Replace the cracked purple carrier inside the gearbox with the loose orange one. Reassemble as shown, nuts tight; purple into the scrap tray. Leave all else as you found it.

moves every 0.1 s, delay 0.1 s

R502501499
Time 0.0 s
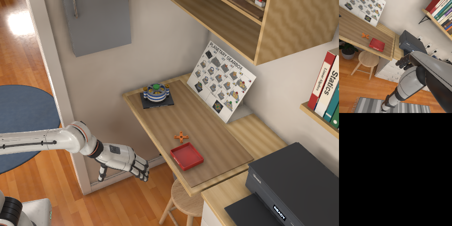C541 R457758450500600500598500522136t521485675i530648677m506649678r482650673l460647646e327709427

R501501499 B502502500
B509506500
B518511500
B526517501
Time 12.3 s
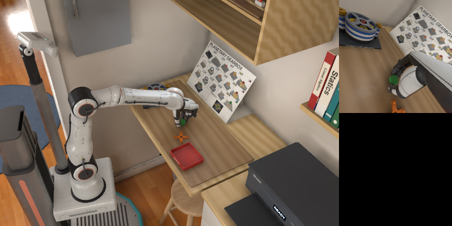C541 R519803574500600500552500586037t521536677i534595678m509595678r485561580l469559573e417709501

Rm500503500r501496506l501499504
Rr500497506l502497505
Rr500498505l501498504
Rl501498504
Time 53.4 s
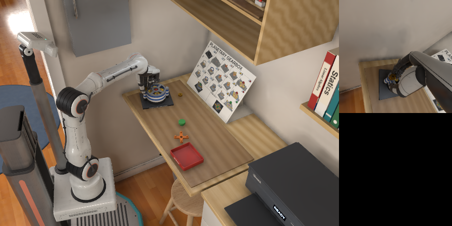C541 R466783620500600500532500595031t520542676i534595679m509594678r486557594l470555585e407708500

R501500522499503500500i500498499
R529500506500504500500
R537499489501503500500
R516499486501502500500
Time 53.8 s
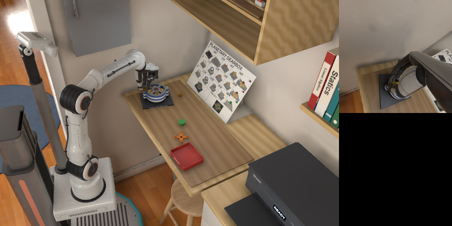C541 R469783626500600499537501593036t529534678i534591677m509592678r486557594l470555585e409709505

R489500493t493509498
R484500497500500499500t498505499
Ri500501501
R499499499t501500500
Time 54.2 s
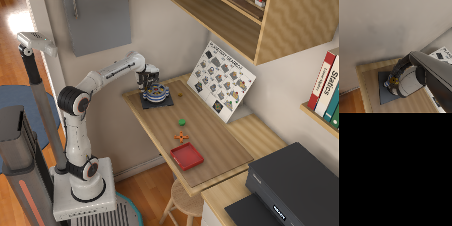C541 R468784623500600500538500592028t520542676i534591677m509592678r486557594l470555585e408709502

hold
R498499501
R491499509
R490499514
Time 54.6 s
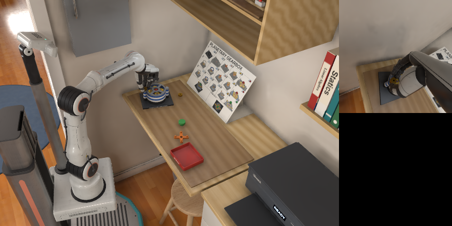C541 R467784624500600500538500592030t520541676i534592678m509592678r486557594l470555585e408709502

R513499501499501500500t501501500
R532499484
R522499473t496504500
R497499475501500500500t496507499
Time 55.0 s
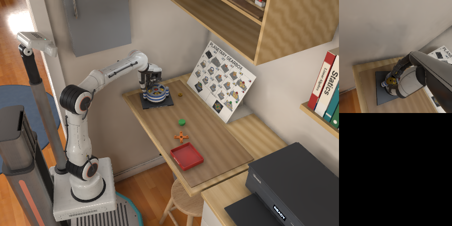C541 R473783622500600499539501592032t523538677i534592678m509592678r486557594l470555585e409709504

R471499492t499502500
R460499512i500497499
R476501524499500500500t501499500i499491498
R502501522i500497499
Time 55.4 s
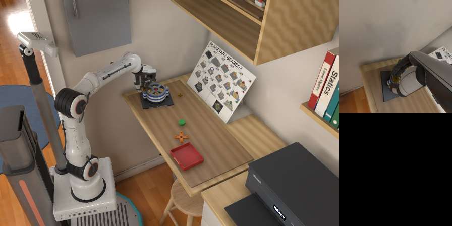C541 R462783622500600500540500592031t521542677i534592678m509596679r486557594l470555585e405708498

R529500504500501501500i500499500
R538499484i500501500
R522499473t496503499
R495500475t498505499
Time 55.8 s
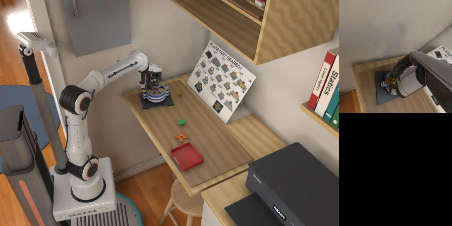C541 R473783622500600499541501591031t522539677i534591678m509592678r486557594l470555585e409709504

R470499494t499501500
R463499511
R487501512i499491498
R512502505499500501500i500497500
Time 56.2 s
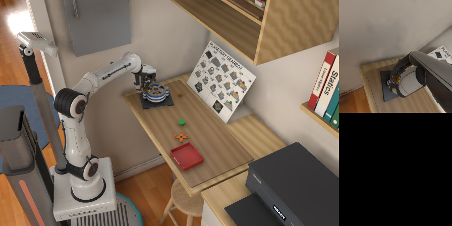C541 R463783622500600500541500591032t521541677i534593678m509597679r486557594l470555585e405708498

R516501501i500499500m500495499
Ri500501501
Rt501500500i500501500m500500501
Rm500501500
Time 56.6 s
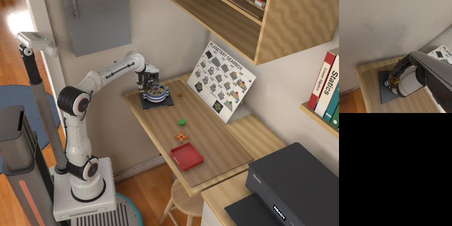C541 R467784622499600499541501591029t521541677i533592678m509591678r486557594l470555585e407709502

Rt500504500i500496500m500497500
Rt500505500i500495500m500494500
Rt500505500i500495500m500495500
Rt500505500i500495500m500495500
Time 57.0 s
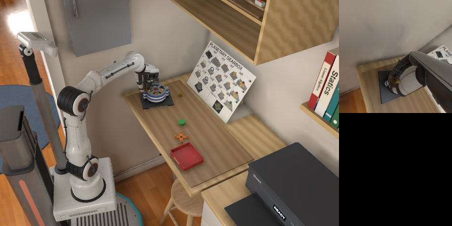C541 R467784622500600499541501591022t521544677i533588678m509587678r486557594l470555585e407708502

Rt500500499i500495500m500494500
Rt500499500i500495500m500499500
Rt500506498i500498499m500498498
Rt501514497i499497499m499496498r500501497l500501497
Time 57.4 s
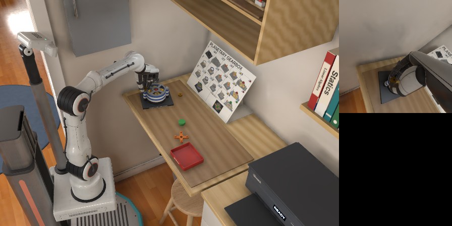C541 R467784623500600499541501591019t521544677i534583678m509585678r486557594l470555585e407708502

Rt502520495i499495498m499493497r500500496l501500496
Rt501516496r500500496l501501496
R500499499500503500500r500500496l501501496
R500499499500512500500t501516495i498493497m500492496r500500496l501501496
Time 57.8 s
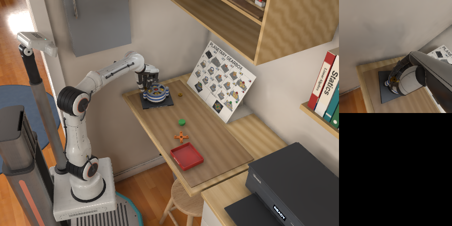C541 R467784622499600499543501590016t521547677i534584678m509585678r486557589l470556580e407708501

R500500499500521500500t501515496m500492497r500500496
R500500499500525500500t501516495m500492496r500501496l500501497
R500499500499527499500i499493498r499501496l500501497
R500499500499530499500r499501496l500501497
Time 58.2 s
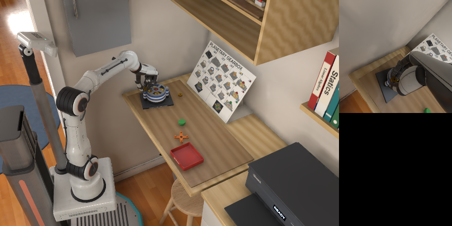C541 R467784622499600499572501569016t521547677i533584678m509585678r486557584l470558575e406708502

R500499499500532499500r499501497l500501497
hold
R500499499499492499500r500502498l500501498
R501499499499474500500t502514496i499495498m499492497l500501499
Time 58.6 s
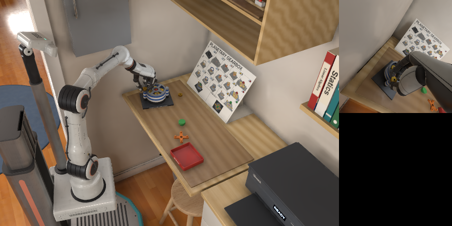C541 R467784623500600500587500549016t521547676i533583678m509585678r486558581l469559573e407709505

R501499499499470500500t502512497m500493498r500502499
R501499499500472500500t501514496r499502499
R500499499501473500500t500516495i499493498m500493497
R500499498501474501500t500517495
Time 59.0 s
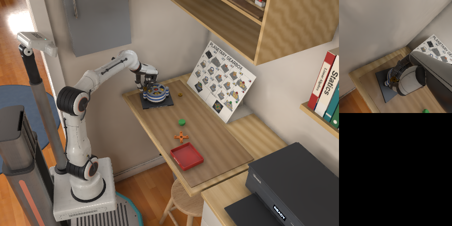C541 R467784622500600498559502581016t522546677i533584678m509585678r486560580l469560572e407708502

R501499498501475501500
R501499499501475501500m499492497
R501499499501474501500
R501499499501473501500
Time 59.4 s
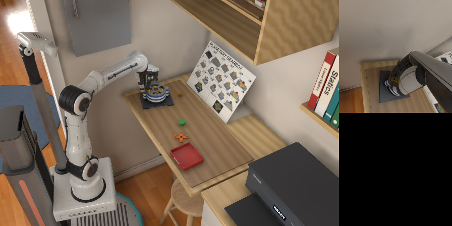C541 R467784622500600498523502597016t521547676i534584678m509585678r485561579l469560572e409709503

R501499499501472501500
R501499499501470501500
R501500499500468501500
R501500500500464501500
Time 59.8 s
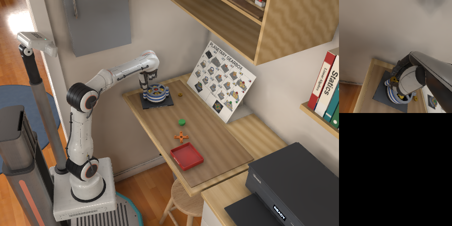C541 R467784622501600499479501598016t521547676i534584678m508585678r485561579l469560572e415710509

R501500500500462502500
R500498500500472502500
R500497500
R500496499
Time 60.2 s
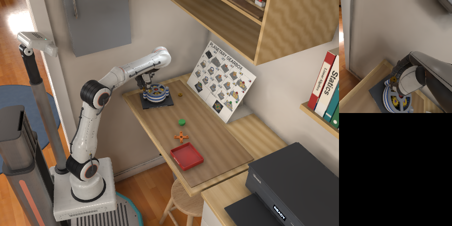C541 R468783622501600500438500578016t522547676i534584678m508585678r485561579l469560572e425715520

hold
Rt501515496
Rt501514496i499494498
Rm500493497
R500493498
